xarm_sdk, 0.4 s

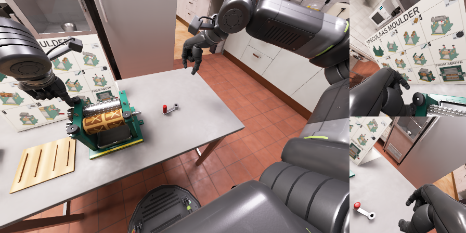R 504 -275 1012, -1 0 -100, 99 16 -1, 21, tips 15 22 124, 15 72 125, 6 44 74, -10 40 66, -21 39 59. L 539 173 958, 0 -1 -100, -83 -56 1, 20, tips 14 -23 125, 15 -71 126, 7 -43 74, -10 -40 66, -21 -39 59. Base. Camera 141 -33 1264, 53 -29 -80, -40 -91 6
right.set_servo_cartesian([503.6, -274.6, 1011.7, -179.7, -0.1, 99.4])
right.set_gripper_position(182)
right.move_thumb(14.7, 22.0, 124.2)
right.move_index(15.2, 71.5, 125.3)
right.move_middle(6.2, 43.5, 74.0)
right.move_ring(-10.2, 40.0, 65.7)
right.move_little(-21.2, 39.4, 59.2)
left.set_servo_cartesian([538.6, 172.9, 957.6, 179.6, -0.2, -55.8])
left.set_gripper_position(173)
left.move_thumb(13.7, -22.6, 124.5)
left.move_index(15.1, -71.0, 125.5)
left.move_middle(6.7, -43.2, 74.1)
left.move_ring(-9.7, -39.9, 65.9)
left.move_little(-21.0, -38.7, 59.4)
base.move(0.0, 0.0, 0.0)

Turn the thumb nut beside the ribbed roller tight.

right.set_servo_cartesian([503.8, -276.0, 1011.1, -179.7, -0.2, 99.4])
right.move_thumb(14.7, 21.5, 124.8)
right.move_index(15.1, 71.2, 125.3)
right.move_middle(6.1, 43.6, 74.2)
right.move_ring(-10.4, 40.1, 65.9)
right.move_little(-20.8, 39.3, 59.1)
left.set_servo_cartesian([538.6, 171.0, 957.7, 179.7, 0.0, -55.9])
left.set_gripper_position(137)
left.move_thumb(14.4, -25.9, 123.9)
left.move_index(15.0, -70.8, 125.4)
left.move_middle(6.6, -43.2, 74.2)
left.move_ring(-9.8, -39.8, 65.9)
left.move_little(-20.7, -38.7, 59.4)
base.move(0.2, -0.1, 0.0)
